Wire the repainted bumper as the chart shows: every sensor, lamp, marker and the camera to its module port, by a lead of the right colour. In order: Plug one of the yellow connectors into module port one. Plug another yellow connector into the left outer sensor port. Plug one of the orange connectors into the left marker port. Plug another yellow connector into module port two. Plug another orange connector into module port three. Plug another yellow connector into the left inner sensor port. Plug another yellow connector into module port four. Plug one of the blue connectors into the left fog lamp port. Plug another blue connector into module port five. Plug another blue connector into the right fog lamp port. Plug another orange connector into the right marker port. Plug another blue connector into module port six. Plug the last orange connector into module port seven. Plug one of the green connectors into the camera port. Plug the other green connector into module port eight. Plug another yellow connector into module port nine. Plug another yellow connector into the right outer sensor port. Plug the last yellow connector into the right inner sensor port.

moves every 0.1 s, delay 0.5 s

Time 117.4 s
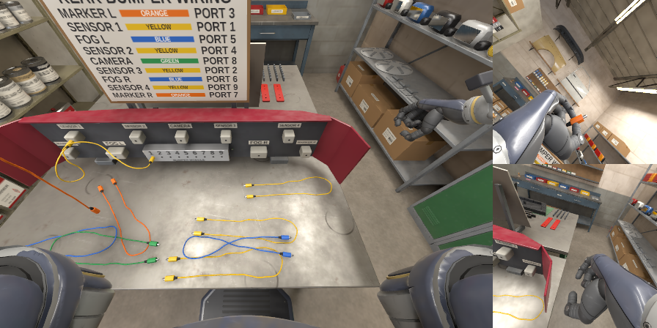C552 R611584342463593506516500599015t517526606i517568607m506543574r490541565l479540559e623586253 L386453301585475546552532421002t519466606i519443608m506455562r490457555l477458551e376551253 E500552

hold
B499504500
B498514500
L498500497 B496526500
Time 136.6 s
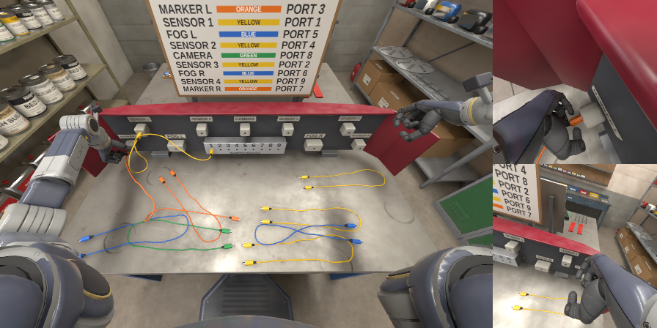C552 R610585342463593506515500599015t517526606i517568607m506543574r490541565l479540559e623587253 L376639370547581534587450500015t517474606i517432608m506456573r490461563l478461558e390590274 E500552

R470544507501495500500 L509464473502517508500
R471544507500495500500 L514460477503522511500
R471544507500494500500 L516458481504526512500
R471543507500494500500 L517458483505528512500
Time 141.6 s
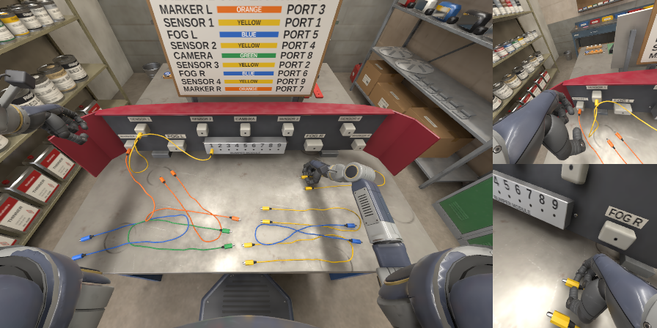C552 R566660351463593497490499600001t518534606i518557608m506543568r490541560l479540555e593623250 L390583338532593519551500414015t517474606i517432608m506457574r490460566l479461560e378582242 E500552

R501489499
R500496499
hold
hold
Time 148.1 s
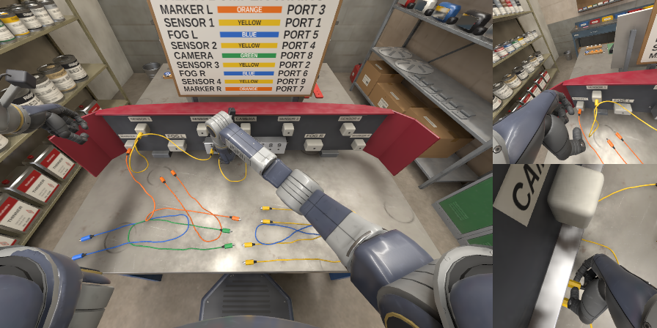C552 R472641371440570537573568490002t516535606i519558608m506545563r490544556l478542551e537599301 L391583338532593519551500414015t517474606i517432608m506457574r490460566l479461560e379582242 E500552

Rt503519488i504481487
hold
Rm500499501
Rt503514493i503485491
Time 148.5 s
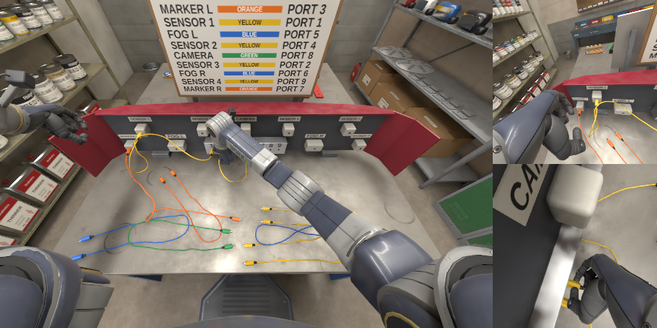C552 R473641370440571537573568490002t517535606i519557608m506545563r490544556l478542551e537600300 L391583338532593519551500414015t517474606i517432608m506457574r490460566l479461560e379582241 E500552

R502499499t501505498i501494498m500501500
R502499498t500499500i500501500m500501499e503498502
Rt500498500i500502500
Rt500497500i500503499
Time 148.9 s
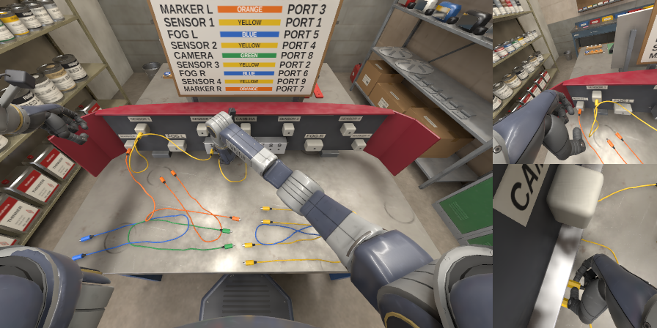C552 R473641371440570537573568490002t516535606i519557608m506545563r490544556l478542551e537600301 L391583338532593519551500414015t517474606i517432608m506457574r490460566l479461560e379582242 E500552

Rt500496500i500503499
Rt500491501i499509499m500499505r500498503l501498502
Rt501494501i499507500m500498507r500499503l500499503
Rt501498499m500500506r500498506l500498506
Rt501501499m500500506r500499504
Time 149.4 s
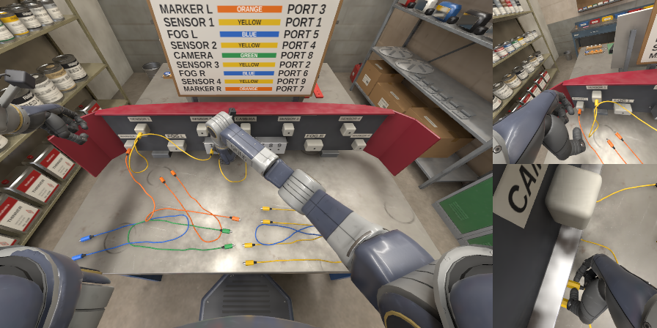C552 R473641370440570537573568490006t516532606i518560608m506546562r490544556l478542551e538599301 L391583338532593519551500414015t517474606i517432608m506457574r490460566l479461560e379582241 E500552

Rm500499505l500500502e493504495
Rm500499504r500500502l501500502e487508490
Re484509488
Rm500500501r500500502l500500502e483508488
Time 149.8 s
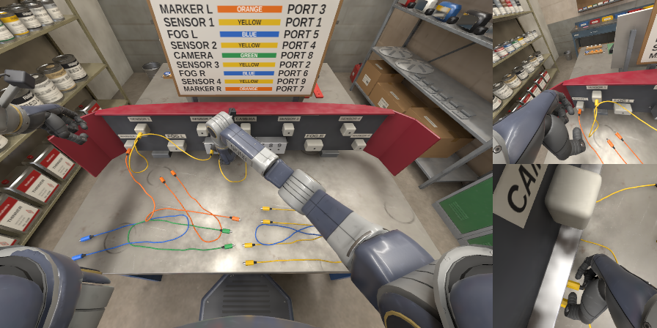C552 R473641370440570537573568490016t516525607i518567607m506544566r490542558l478540553e538599301 L391583338532593519551500414015t517474606i517432608m506457574r490460566l479461560e379582241 E500552

Rr500500502l500500501e483506488
Re482505488
Rr500499501e482503488
Rr500499501e482502488
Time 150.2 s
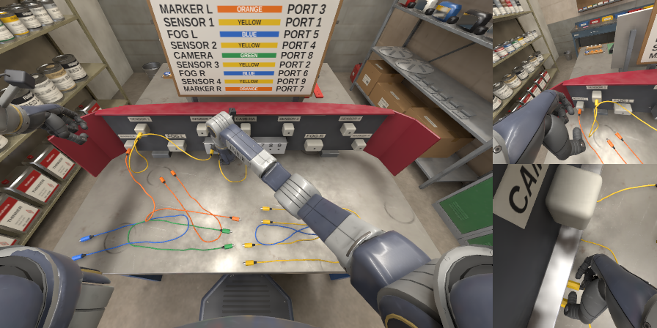C552 R473641370440570537573568490015t517526606i517568608m506544573r490541563l479539558e535601299 L391583338532593519551500414015t517474606i517432608m506457574r490460566l479461560e379582241 E500552

Re482500489
Re482499489
Re482497489
Re482495490
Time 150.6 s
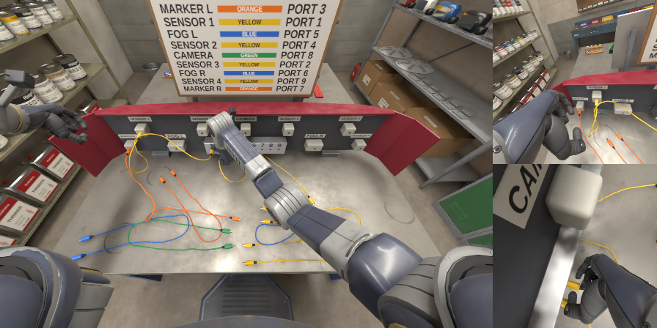C552 R473641370440571537573568490015t517526606i517568608m506544574r490541565l479539559e528604293 L391583338532593519551500414015t517474606i517432608m506457574r490460566l479461560e379582241 E500552

Re482494490
Re481493490
Re482492491
Re482490492
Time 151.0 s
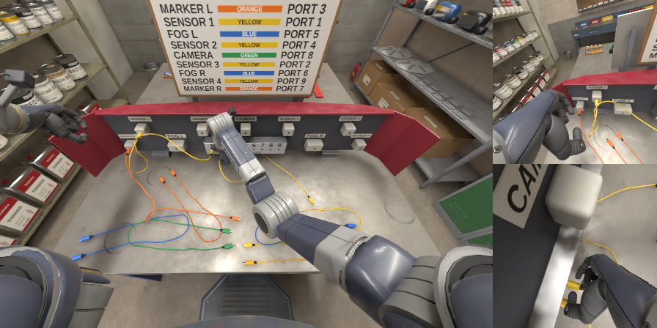C552 R473641370439570537573568490015t517526606i517568608m506544574r490540566l479539559e521605288 L391583338532593519551500414015t517474606i517432608m506457574r490460566l479461560e379582242 E500552

Re483488492
Re483487493
Re483486493
Re484485494
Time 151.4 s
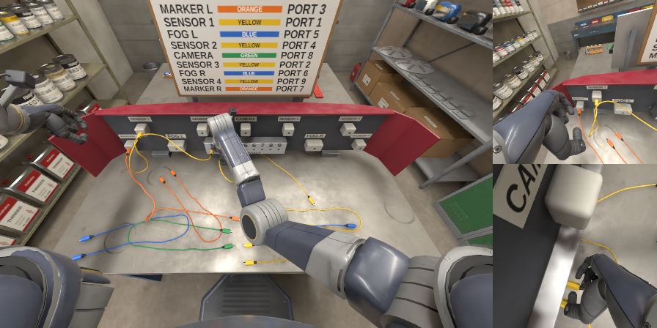C552 R473641370439570537573568490015t517526606i517568608m506544574r490540566l479539559e513603283 L391583338532593519551500414015t517474606i517432608m506457574r490460566l479461560e379582242 E500552

Re485483495
Re486482496
Re487481497
Re488479498
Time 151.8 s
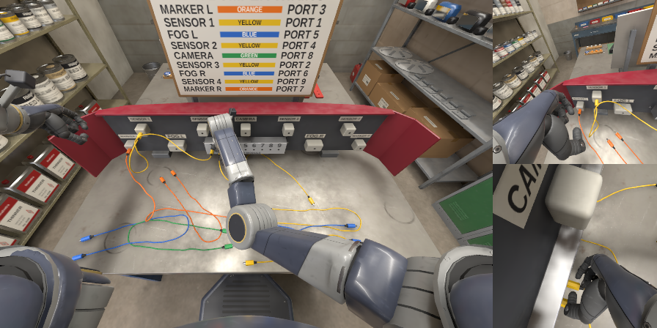C552 R473641370439570537573568490015t517526606i517568608m506544574r490540566l479539559e506599280 L391583338532593519551500414015t517474606i517432608m506457574r490460566l479461560e379582242 E500552

Re489478499
Re491479500
R502497498
R505495497
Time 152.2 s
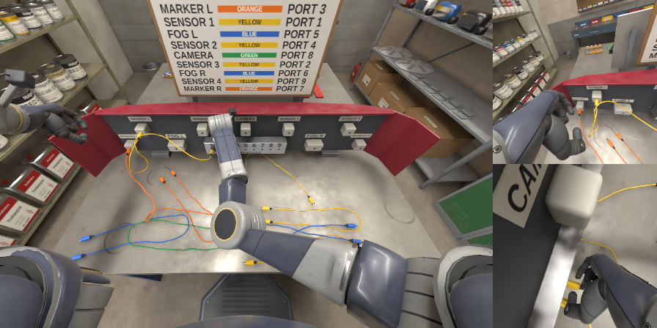C552 R473641370439570537573568490015t517526606i517568608m506544574r490540566l479539559e499592277 L391583338532593519551500414015t517474606i517432608m506457574r490460566l479461560e379582242 E500552

R509491493500500500500
R511486488e492495489
R509481480500500499500
R507479472500500497500
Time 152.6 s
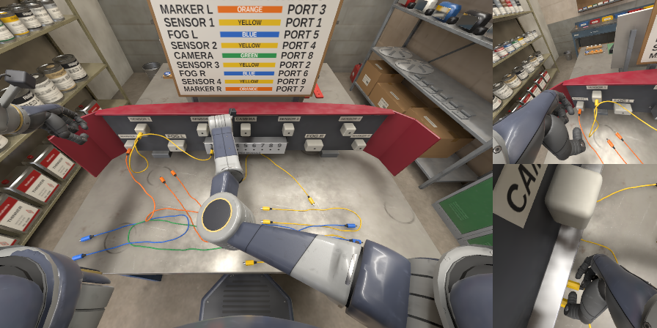C552 R473641370439570537573568490015t517526606i517568608m506544574r490540566l479539559e494583276 L391583338532593519551500414015t517474606i517432608m506457574r490460566l479461560e379582242 E500552

R503477463500501492500
R499476457500501487500
R495475454499501481500
R493474453499502476500e493498469
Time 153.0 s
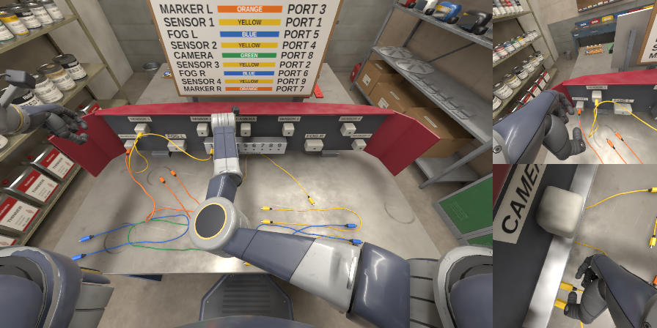C552 R476636367439570537573568490015t517526606i517568608m506544574r490540566l479539559e491582272 L391583338532593519551500414015t517474606i517432608m506457574r490460566l479461560e379582241 E500552

R492474452499502473500e495497471
R491475452500501473500
R492477456500501475500e498498480
R493480462500501478500e498495485
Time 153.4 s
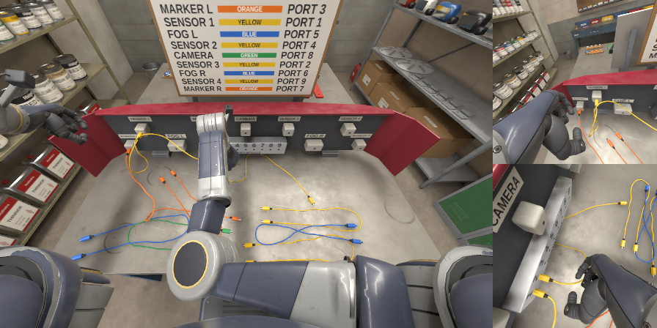C552 R477627350451578538582557490015t517526606i517568608m506544574r490540566l479539559e486582258 L391583338532593519551500414015t517474606i517432608m506457574r490460566l479461560e379582242 E500552

R495485472500501484500e499496491
R497491482500501490500
R499495491500500495500
R501498497
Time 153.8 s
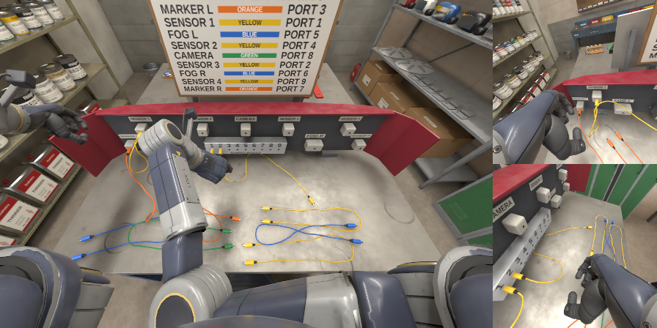C552 R475616330484591538597522488015t517526606i517568608m506544574r490540566l479539559e484582244 L391583338532593519551500414015t517474606i517432608m506457574r490460566l479461560e379582242 E500552

hold
hold
hold
R501499500
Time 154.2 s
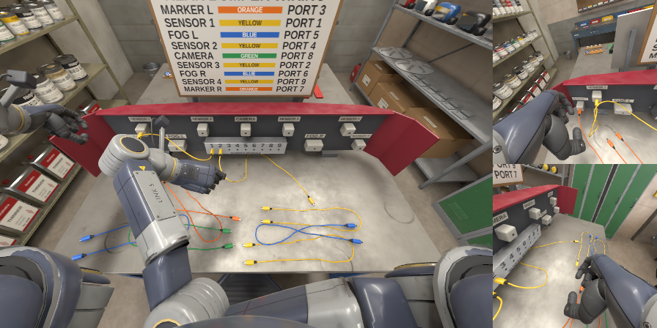C552 R473611320504593538599501486015t517526606i517568608m506544574r490540566l479539559e484581239 L391584338532593519551500414015t517474606i517432608m506457574r490460566l479461560e379582242 E500552

R500497502501500501500
R500493506502500501500
R500488510504499502500
R499484514506498503500e500501509
R499481517507498503500e501503512
R499478521508498503500e501501515
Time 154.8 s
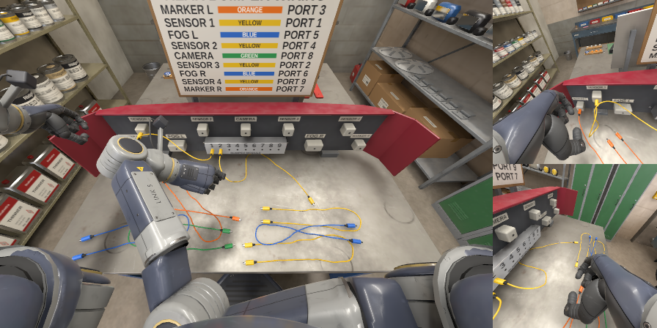C552 R473611320505592538599501487015t517526606i517568608m506544574r490540566l479539559e484581239 L391584338532593519551500414015t517474606i517432608m506457574r490460566l479461560e379582242 E500552

R498473523510497504500e501500515
R498468525512496504500e502501516
R499464526513495503500e502501518
R499460527514495503500e503501520
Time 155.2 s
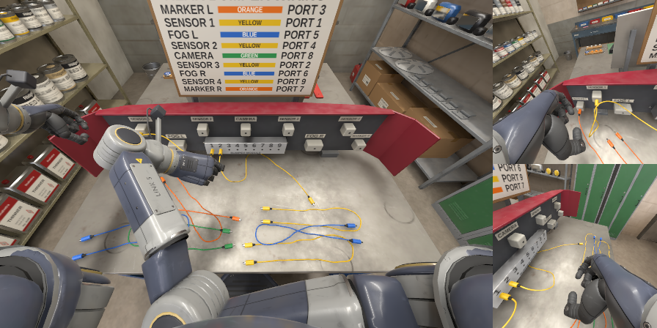C552 R472605326501590544599505489015t517526606i517568608m506544574r490540566l479539559e483580241 L391583338532593519551500414015t517474606i517432608m506457574r490460566l479461560e379582242 E500552

R499457526515495503500e504501522
R498453525517494501500e505501523
R498450524518493500500e506500524
R498449521518492499500e507500525
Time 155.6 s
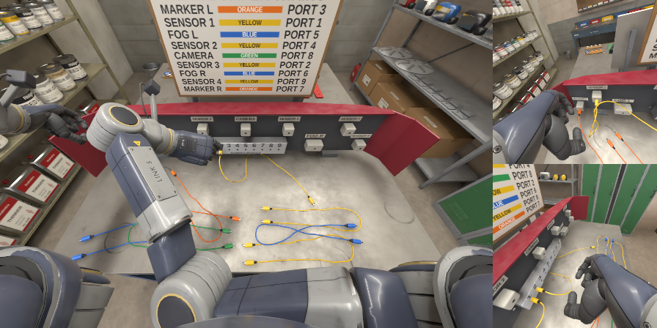C552 R471592337494582557599511495015t517526606i517568608m506544574r490540566l479539559e484581248 L391583338532593519551500414015t517474606i517432608m506457574r490460566l479461560e379582242 E500552

R498447518518492497500e509500526
R496447515519492495500e510500527
R494448512519491494500e512500527
R492451508519491492500e513500527
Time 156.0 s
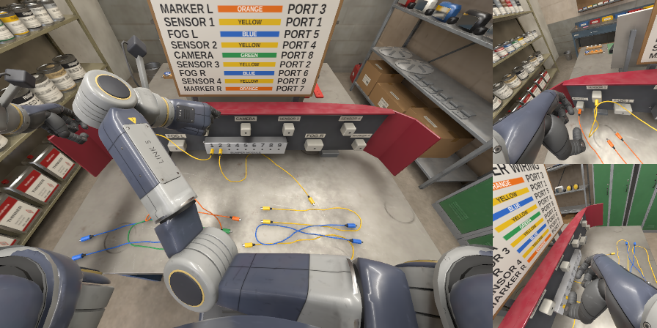C552 R469572349487566574599513506015t517526606i517568608m506544574r490540566l479539559e485581257 L391583338532593519551500414015t517474606i517432608m506457574r490460566l479461560e379582242 E500552

R490454505519492490500e514499527
R487459502518491489500e515498527
R485463499517491487500e517498526
R484470497516492485500e518497526
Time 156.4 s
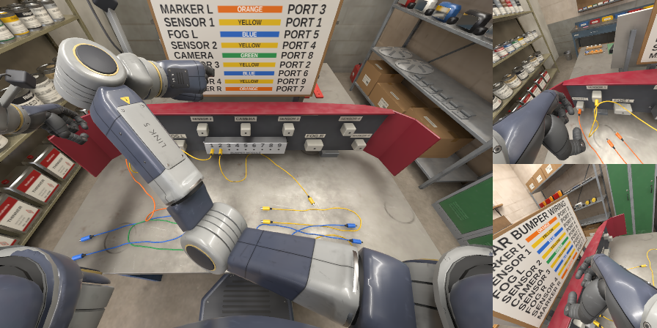C552 R467552357481548586598506518015t517526606i517568608m506544574r490540566l479539559e489581268 L391583338532593519551500414015t517474606i517432608m506457574r490460566l479461560e379582242 E500552

R482477497515493484500e518497524
R481483497514493483500e520497523
R480490497512493482500e520496522
R481497498511494482500e520496520
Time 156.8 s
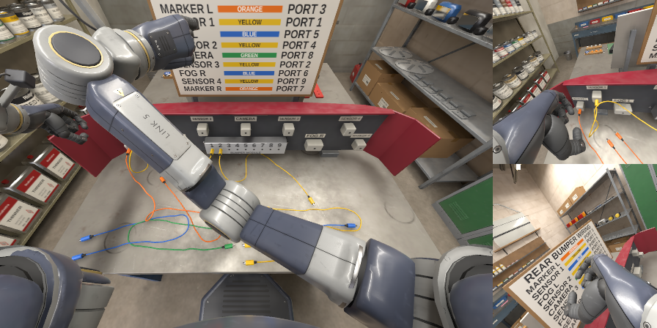C552 R461529361474524593593482531015t517526606i517568608m506544574r490540566l479539559e495580280 L391583338532593519551500414015t517474606i517432608m506457574r490460566l479461560e379582242 E500552

R482504499510495482500e520496519
R483510501508495482500e519496517
R484514503507496482500e519496515
R487517504506497482500e517496513
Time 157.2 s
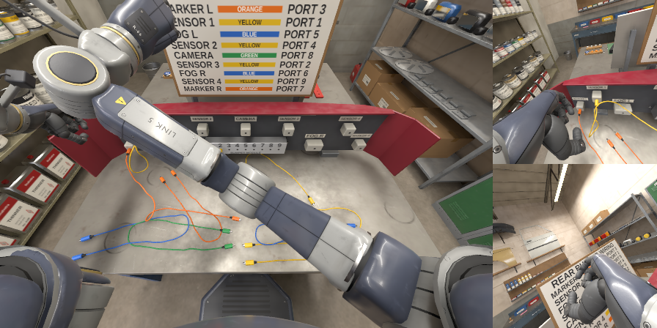C552 R452519360469511594581452533015t517526606i517568608m506544574r490540566l479539559e503579291 L391583338532593519551500414015t517474606i517432608m506457574r490460566l479461560e379582242 E500552

R489520505504498483500e516496511
R491522506503498484500e516496510
R494522507503498486500e515497509
R497522507502499487500e514497508
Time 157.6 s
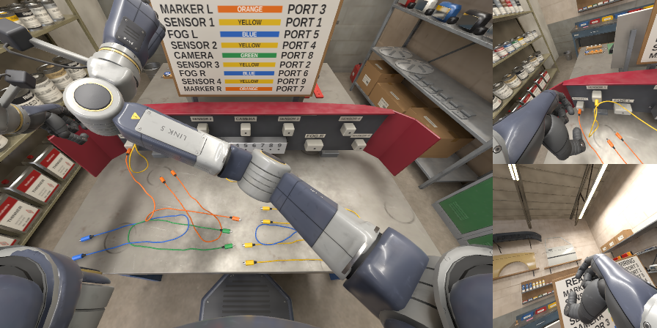C552 R444521360465508593565430530015t517526606i517568608m506544574r490540566l479539559e512577299 L391583338532593519551500414015t517474606i517432608m506457574r490460566l479461560e379582242 E500552

R498521506501499488500e512496507
R499518505501499490500e509497505
R501515505501500492500e508497504
R501513504500500494500e505497503
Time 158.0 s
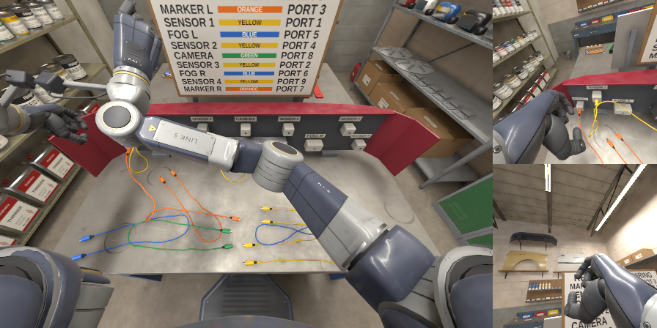C552 R438532363464511593541412526015t517526606i517568608m506544574r490540566l479539559e519575304 L391583338532593519551500414015t517474606i517432608m506457574r490460566l479461560e379582242 E500552

R501509502500500495500
R501504500
hold
hold
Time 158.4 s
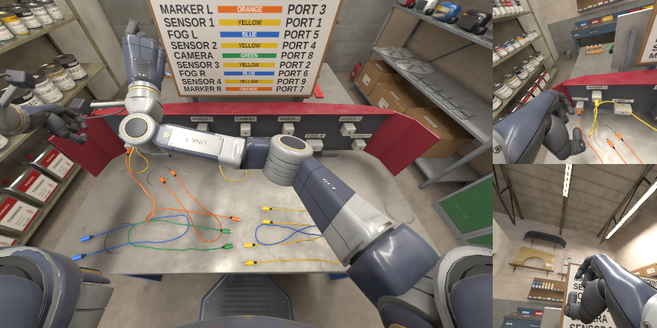C552 R437540366465514593527407524015t517526606i517568608m506544574r490540566l479539559e525574307 L391583338532593519551500414015t517474606i517432608m506457574r490460566l479461560e379582241 E500552

hold
hold
hold
hold
